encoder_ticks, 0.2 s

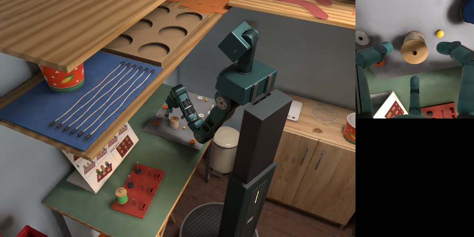R joints -1 17 120 -14 -99 -165, 482 -17 977, 0 0 -100, -94 34 0, 81, tips 0 -49 153, 42 24 152, -42 24 152. Torso joints 722. Base. Camera -610 916 2223, 56 -50 -66, -66 -75 1
2034,2239,3418,1893,920,166,81,0,-49,153,42,24,152,-42,24,152,722,0,0,2048

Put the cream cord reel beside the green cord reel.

2041,2235,3415,1895,932,167,82,0,-48,152,42,24,152,-42,25,152,722,0,0,2048
